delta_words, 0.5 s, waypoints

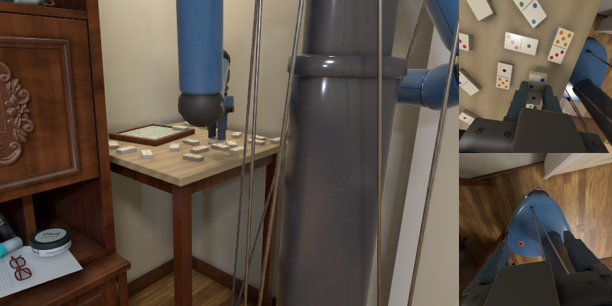R 347 279 882, 0 100 0, 77 0 -64, 94. L -34 233 1066, 1 100 0, 79 0 -61, 28. Base. Camera 1078, 1 26 96, 100 -2 0

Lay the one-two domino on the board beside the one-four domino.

R right 0 L left 102 up 4 away 156 ccw 7 close 6 B500500500
